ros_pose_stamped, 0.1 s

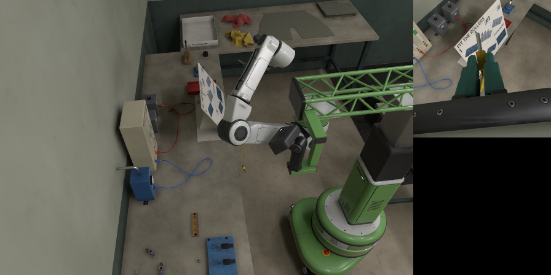R 539 -256 1438, 41 -67 -62, -75 -63 19, 13. Base. Camera 771 878 2252, -1 -67 -74, -99 9 -6
pose: {position: {x: 0.5395, y: -0.2556, z: 1.4382}, orientation: {x: 0.831, y: -0.342, z: 0.352, w: 0.261}}
gripper: {position: 0.0128}
base: {forward: 0.0000, left: 0.0000, turn_left: 0.000}

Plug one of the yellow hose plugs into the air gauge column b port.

pose: {position: {x: 0.5395, y: -0.2554, z: 1.4382}, orientation: {x: 0.831, y: -0.342, z: 0.352, w: 0.261}}
gripper: {position: 0.0000}
